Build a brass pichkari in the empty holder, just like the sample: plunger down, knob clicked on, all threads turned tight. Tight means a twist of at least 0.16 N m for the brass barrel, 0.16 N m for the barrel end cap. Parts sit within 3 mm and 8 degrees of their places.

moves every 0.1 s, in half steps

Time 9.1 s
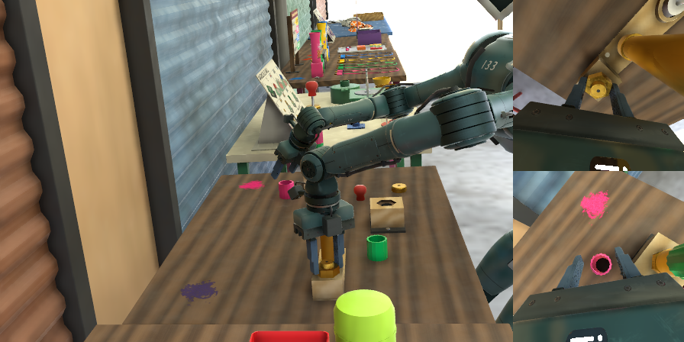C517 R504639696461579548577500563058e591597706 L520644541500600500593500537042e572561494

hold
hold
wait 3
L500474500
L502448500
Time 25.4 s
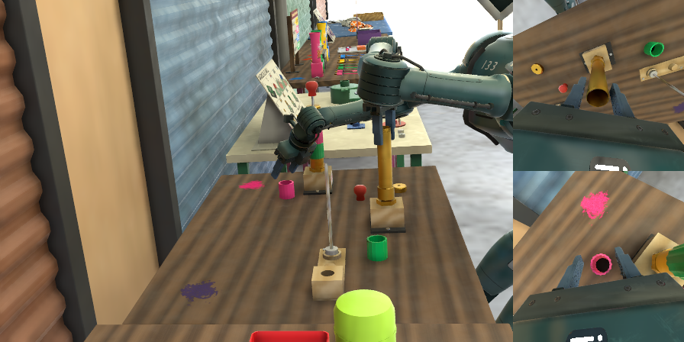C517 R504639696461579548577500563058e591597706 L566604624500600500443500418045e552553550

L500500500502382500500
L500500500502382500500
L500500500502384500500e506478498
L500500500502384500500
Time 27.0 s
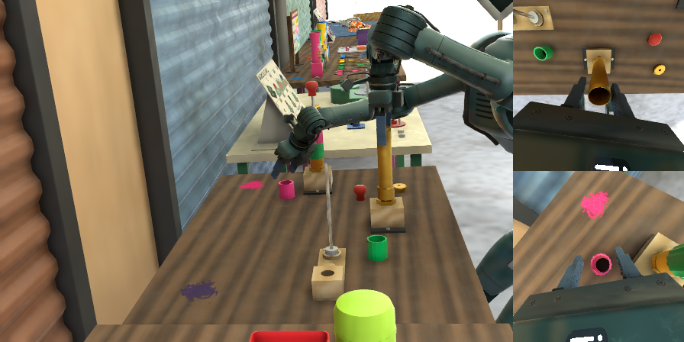C517 R504639696461579548577500563058e591597706 L566604624500600500528500596045e560532550

L500500500500384500500
L500500500500392500479e523464511
L500500502500432500500
L500500500500474500500
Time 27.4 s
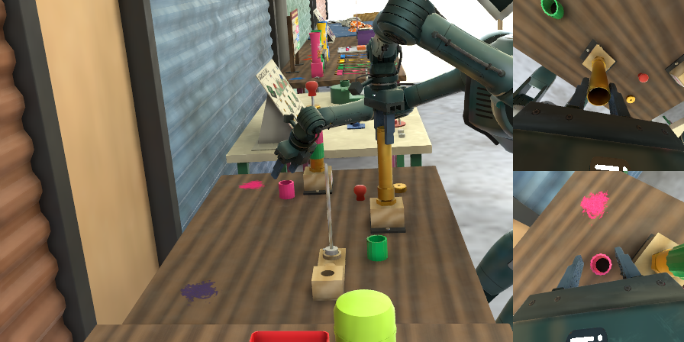C517 R504639696461579548577500563058e591597706 L566604624500600500467500594034e564525552

hold
L500500498500508500500
L500500498500548500500
L500500500498592500500
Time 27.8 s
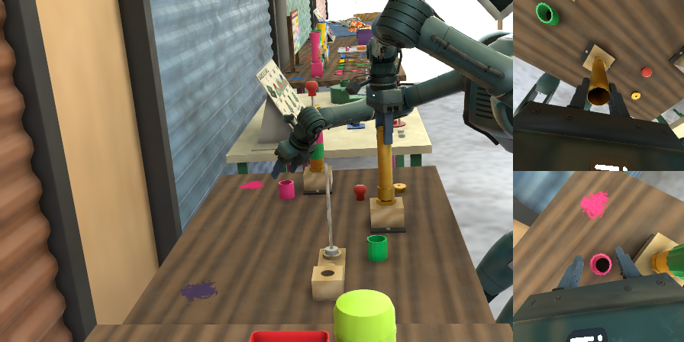C517 R504639696461579548577500563058e591597706 L566604624500600501489499599034e564526551

L500500500498612500500
L500500498498616500500
L500500498498616500500
L500500498498618500500e486528497
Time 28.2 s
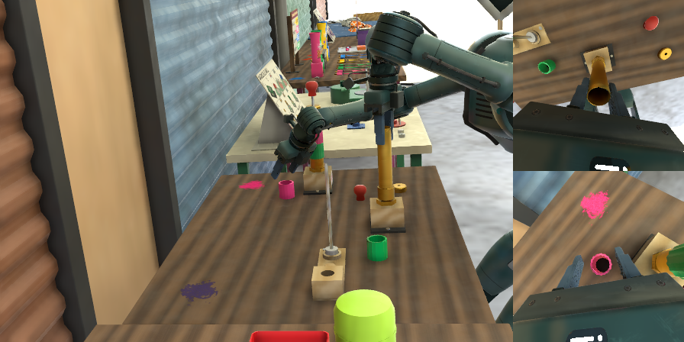C517 R504639696461579548577500563058e591597706 L566604624500600501569500573034e559534550

L500500498498618500500
L500500498498616500500
L500500498496616502500
L500500500496616502500
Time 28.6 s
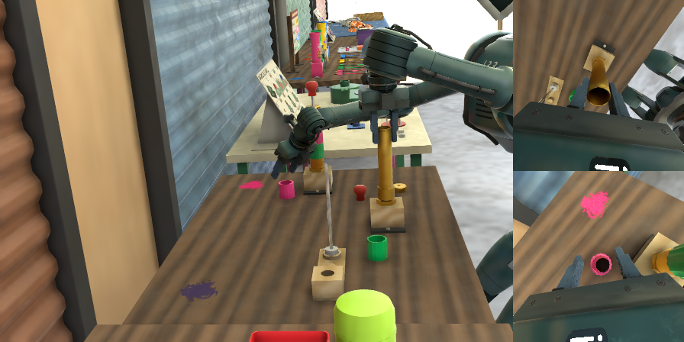C517 R504639696461579548577500563058e591597706 L566604624500600501600500495034e556541549

L498500500498616502500e492522500
L498500498498618500500
L498500498498616502500
L500500500498616502500
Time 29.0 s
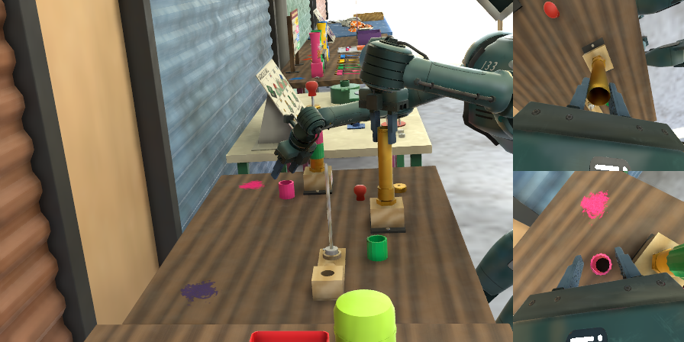C517 R504639696461579548577500563058e591597706 L566604624500600501561501421034e554546549

L500500500498616502500e496514504
L500500500498618502500
L500500500498618502500
L500500500496618502500
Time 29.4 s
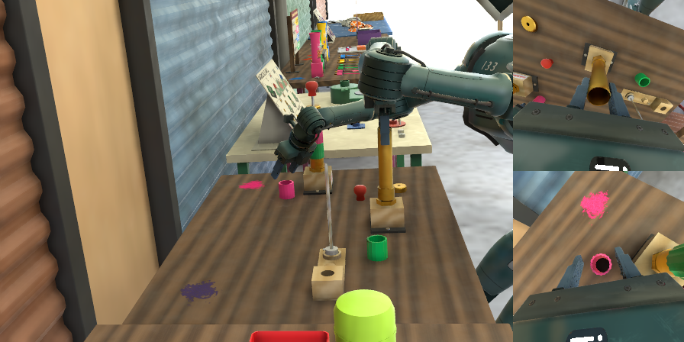C517 R504639696461579548577500563058e591597706 L566604624500600501479501402034e553550549

L500500500496616500500
L498500498498616500500
L498500498498616500500
L500500498498608502511e498508504
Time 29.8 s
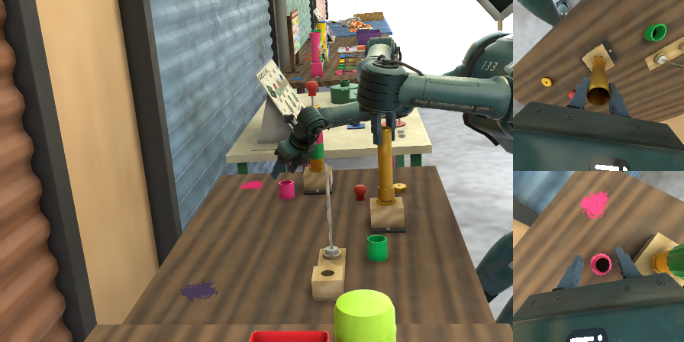C517 R504639696461579548577500563058e591597706 L566604624501600501412501452035e552555550

L500500498498568502500
L500500500498526502500
hold
hold
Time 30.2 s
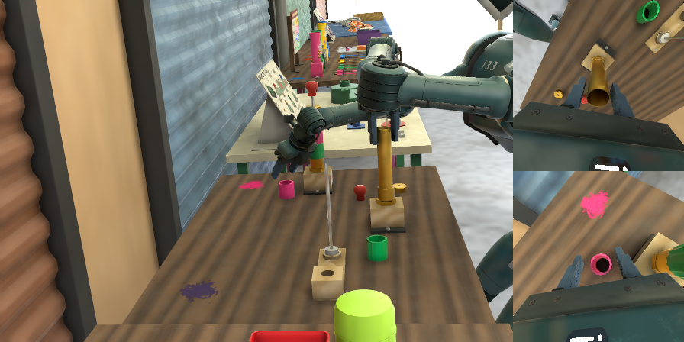C517 R504639696461579548577500563058e591597706 L566604624499600500404500471045e552555550

hold
L500500500500452500500
L500500500502404500500
L500500500502384500500
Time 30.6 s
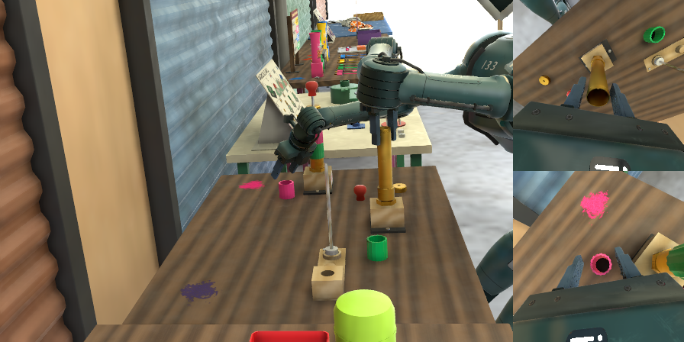C517 R504639696461579548577500563058e591597706 L566604624499600500426500433045e552554550

L500500500502382500500e504482498
L500500500502382500500
L502500500502384500500
L500500500502384498500e506478496
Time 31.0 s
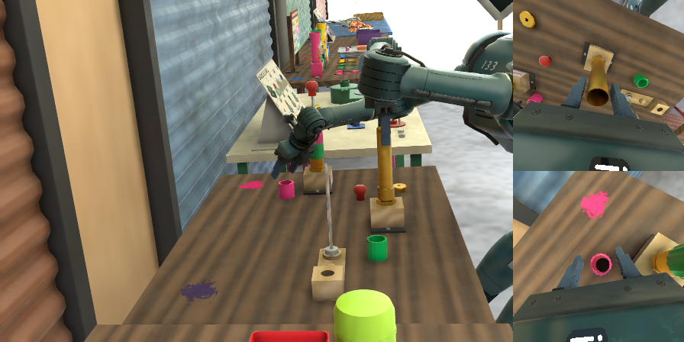C517 R504639696461579548577500563058e591597706 L566604624499600500504500400045e553551550

L500500500502384500500
L500500500502382500500
L500500500502382500500
L500500500502384500500e508476500
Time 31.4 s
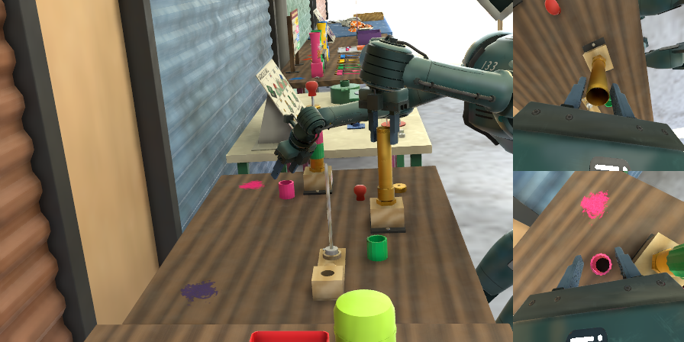C517 R504639696461579548577500563058e591597706 L566604624500600500579500439045e554546549

L500500500502384500500
L502498500502384500500
L500500500502384500500e512470501
L500500500502384500500
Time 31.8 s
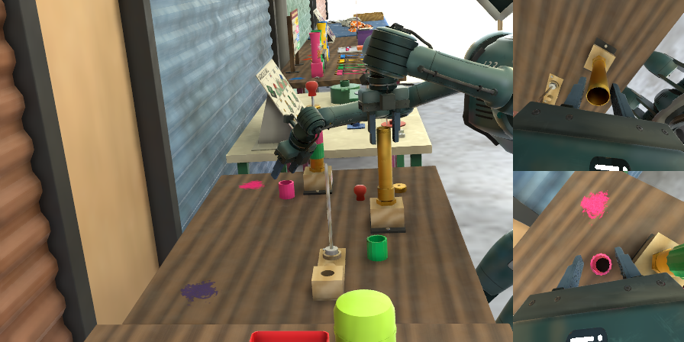C517 R504639696461579548577500563058e591597706 L566604624499600500598501520045e556540549

L500500500502384500500
L500500500500384498500
L500500500500384498500e516468505
L500498500502384500500
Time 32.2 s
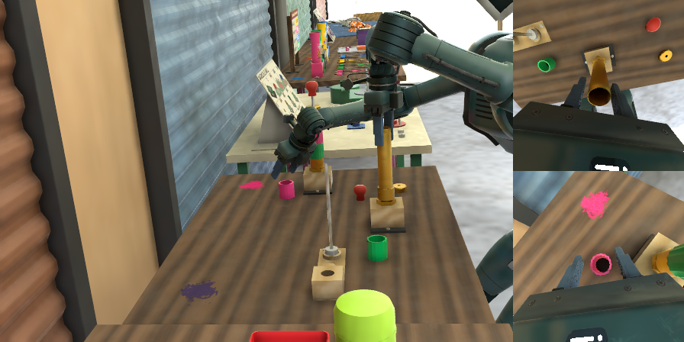C517 R504639696461579548577500563058e591597706 L566604624500600500548500588045e559534550

L502500500502384502500
L502500500500384500500
L500500500500390500479
L500500500500430500500
